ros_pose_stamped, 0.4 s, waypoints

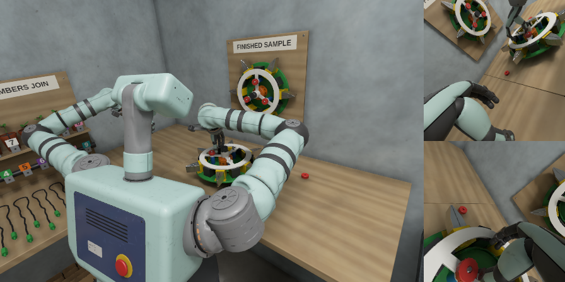R 544 32 953, 0 1 -100, 99 16 0, 44, tips 13 13 105, 20 70 106, 6 70 105. L 468 366 1020, -1 -1 -100, -82 58 0, 49, tips 13 -9 104, 20 -70 105, 5 -70 105. Base. Camera -178 -394 1363, 77 49 -41, 49 -87 -11
right_pose: {position: {x: 0.5440, y: 0.0322, z: 0.9527}, orientation: {x: -0.647, y: -0.763, z: -0.003, w: 0.003}}
right_gripper: {position: 0.0443}
right_thumb: {thumb_x: 0.0134, thumb_y: 0.0128, thumb_z: 0.1048}
right_index: {index_x: 0.0195, index_y: 0.0695, index_z: 0.1056}
right_middle: {middle_x: 0.0059, middle_y: 0.0698, middle_z: 0.1052}
left_pose: {position: {x: 0.4681, y: 0.3664, z: 1.0196}, orientation: {x: 0.461, y: -0.887, z: 0.001, w: 0.004}}
left_gripper: {position: 0.0485}
left_thumb: {thumb_x: 0.0128, thumb_y: -0.0088, thumb_z: 0.1043}
left_index: {index_x: 0.0200, index_y: -0.0698, index_z: 0.1055}
left_middle: {middle_x: 0.0054, middle_y: -0.0700, middle_z: 0.1052}
base: {forward: 0.0000, left: 0.0000, turn_left: 0.000}

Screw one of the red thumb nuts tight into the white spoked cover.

right_pose: {position: {x: 0.5189, y: 0.0468, z: 0.9521}, orientation: {x: -0.647, y: -0.762, z: -0.001, w: 0.003}}
right_gripper: {position: 0.0436}
right_thumb: {thumb_x: 0.0121, thumb_y: 0.0086, thumb_z: 0.1045}
right_index: {index_x: 0.0195, index_y: 0.0655, index_z: 0.1056}
right_middle: {middle_x: 0.0049, middle_y: 0.0648, middle_z: 0.1052}
left_pose: {position: {x: 0.4681, y: 0.3676, z: 1.0191}, orientation: {x: 0.461, y: -0.887, z: 0.001, w: 0.004}}
left_gripper: {position: 0.0484}
left_thumb: {thumb_x: 0.0127, thumb_y: -0.0085, thumb_z: 0.1052}
left_middle: {middle_x: 0.0055, middle_y: -0.0700, middle_z: 0.1052}
base: {forward: -0.0002, left: 0.0001, turn_left: 0.000}
